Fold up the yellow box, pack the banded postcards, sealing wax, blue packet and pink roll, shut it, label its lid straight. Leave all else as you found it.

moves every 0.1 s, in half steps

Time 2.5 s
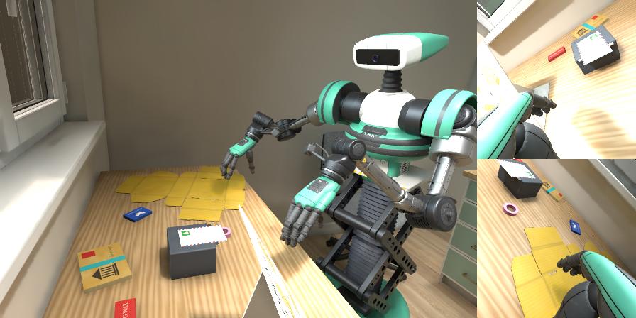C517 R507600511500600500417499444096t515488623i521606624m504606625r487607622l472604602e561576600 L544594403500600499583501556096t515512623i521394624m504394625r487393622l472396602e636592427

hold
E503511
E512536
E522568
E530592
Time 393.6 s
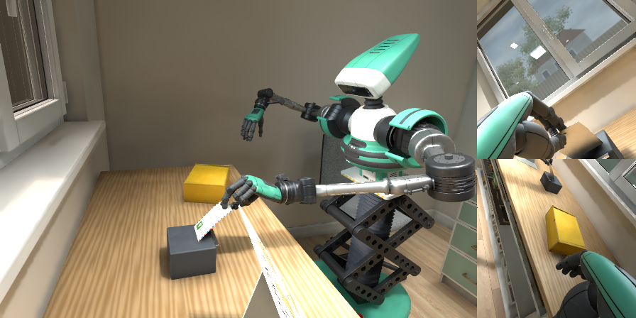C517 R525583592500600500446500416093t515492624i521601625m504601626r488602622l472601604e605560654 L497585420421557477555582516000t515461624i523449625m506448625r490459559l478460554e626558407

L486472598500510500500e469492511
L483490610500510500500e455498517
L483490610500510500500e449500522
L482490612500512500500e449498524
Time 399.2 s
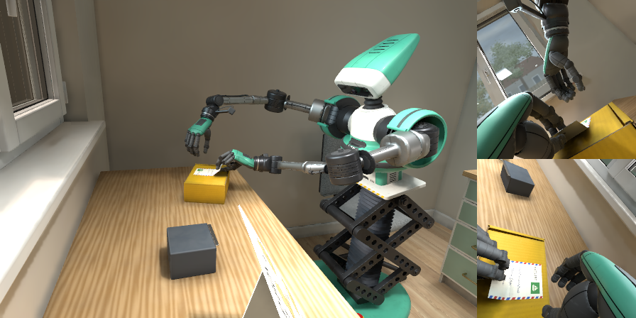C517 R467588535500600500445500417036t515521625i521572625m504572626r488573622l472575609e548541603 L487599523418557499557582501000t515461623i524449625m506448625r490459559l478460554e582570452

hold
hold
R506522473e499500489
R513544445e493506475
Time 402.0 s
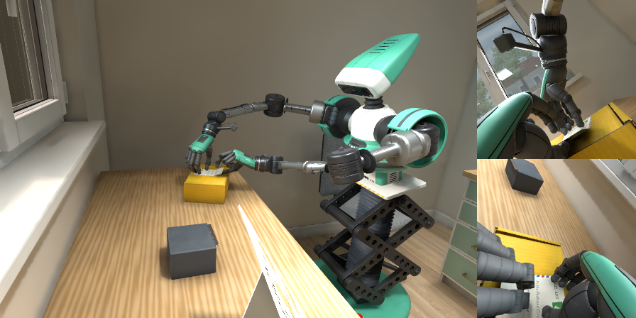C517 R470602523500600500445500416037t515520624i521572625m504573625r488573622l472575609e545546598 L488599522418557499557582501019t516473624i524439625m506438625r490459565l478461559e582569452

L534500500l501500501
Rt500504500 L536500499t499499500
R504514501 L535500496501500498500t499498500
R525494499t499504499m501501501 L549482492t499497500
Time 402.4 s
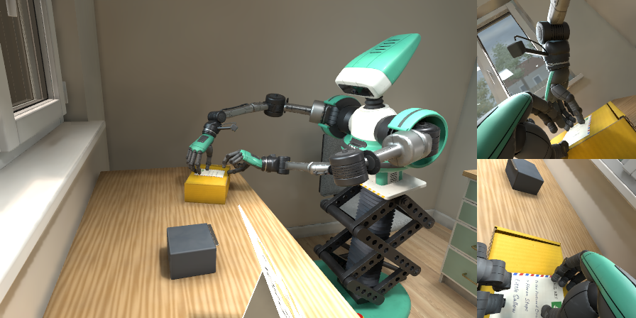C517 R470602523500600500445500417038t516521625i521573625m503574625r488573622l472575609e546546598 L495599522418557499557582501017t515471624i524439625m506438625r490460566l479461560e584570448

R553474498 L560460483501502498500t500498500e517474453
R576478496t500501500i500499500e521464555 L551448457499510496500e531456428
R583498496t499498501m500499500e521472548 L532448430499518491500e550446407
R559528497t499497500m500498499 L515454412498522487500e567444399
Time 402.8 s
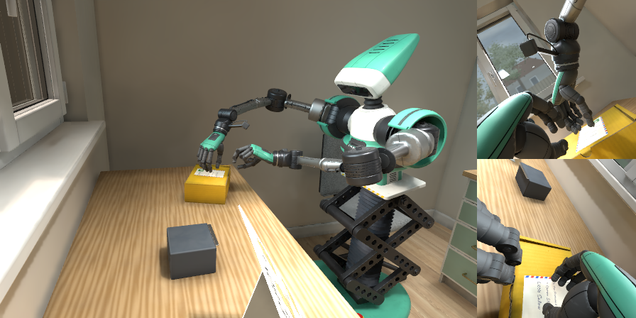C517 R483600523499600500445500417035t516523624i521573625m504574626r488573622l472575609e549540607 L505590514420560504560580497015t515469624i524439625m506438625r490460566l479461560e590563435

R524536497i500499500 L506458408498524487500e578446405
R503528499t500499500 L504458407498524487500e585448415
R501510503 L504458407498524487500e587452429
R502478507m499502501 L504458407500524487500e588454439
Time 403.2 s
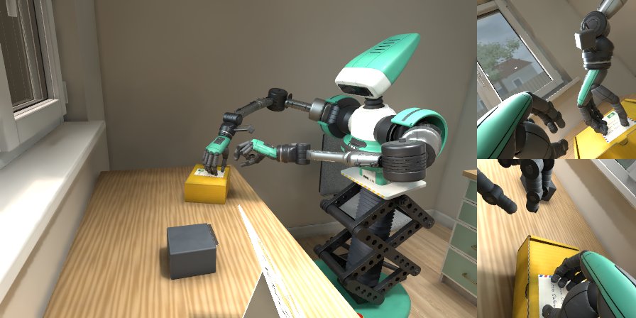C517 R486603522499600499445499417035t515522624i521572625m504572625r488573622l472575609e550540609 L507582496427567515565575485015t515469624i524439625m506438625r490460566l479461560e606552417

R502444513500502500500i500501500 L501462415500522487500
R503426537497506503500 L503474444500514492500
R509434566494510506500
R513450586492510506500 L502500501
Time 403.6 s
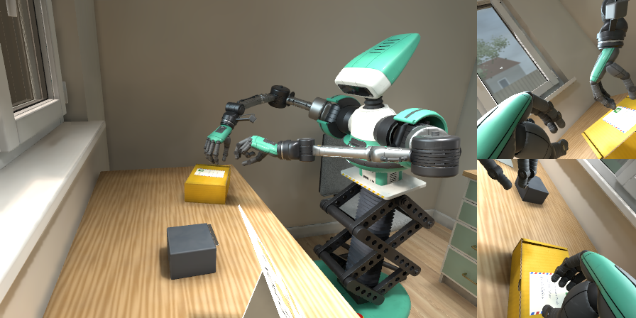C517 R487591529497600498442497419037t515521624i521573625m504573625r488573622l472575609e554537616 L508577485433571523567571478015t515469624i524439625m506438625r490460566l479461560e617546411

R512456590490512505500
R512460590490512505500e557506574
R513458588489512507500
R515458588491512508500
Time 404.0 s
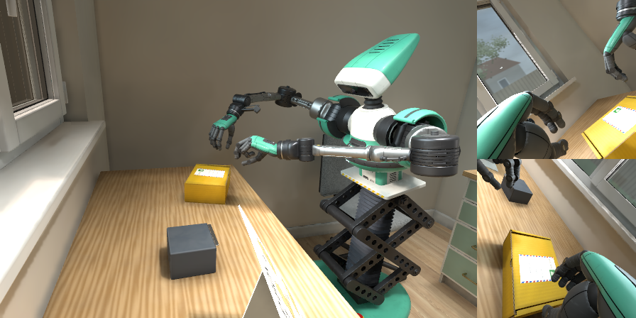C517 R489584545493599492436489424037t515521624i521573625m503573625r488573622l472575609e566539633 L507577485433571523567571478015t515469624i524439625m506438625r490460566l479461560e617547411

R514460584492512506500
R509474553
R502492520
hold
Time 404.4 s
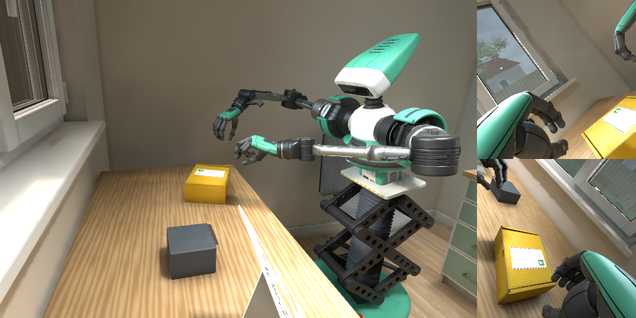C517 R492577558488598487432482429037t515521624i521573625m503573625r488573622l472575609e573542640 L507577485433571523567571478015t515469624i524439625m506438625r490460566l479461560e617547411

R499500497500500500500
hold
hold
hold
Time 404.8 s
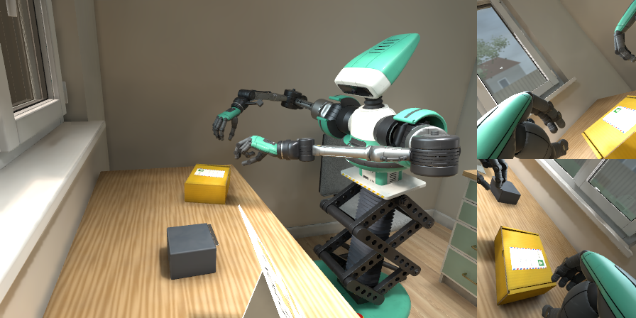C517 R491577558488598487432482429037t515521624i521573625m503573625r488573622l472575609e573542640 L507577485433571523567571478015t515469624i524439625m506438625r490460566l479461560e617546411

hold
hold
L501500498
hold
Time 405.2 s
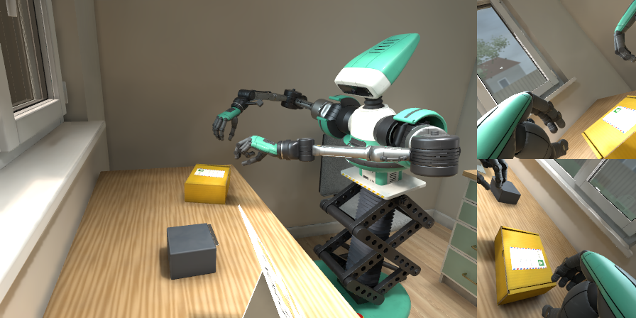C517 R491577558488598487432483429037t515521624i521573625m503573625r488573622l472575609e573542640 L507577485433571523567571478015t515469624i524439625m506438625r490460566l479461560e617547411

hold
hold
hold
hold
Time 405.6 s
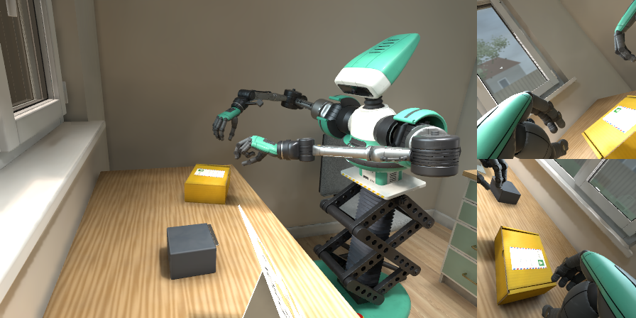C517 R491577558488598487432483429037t515521624i521573625m503573625r488573622l472575609e573542640 L507577485433571523567571478015t515469624i524439625m506438625r490460566l479461560e617547411

done
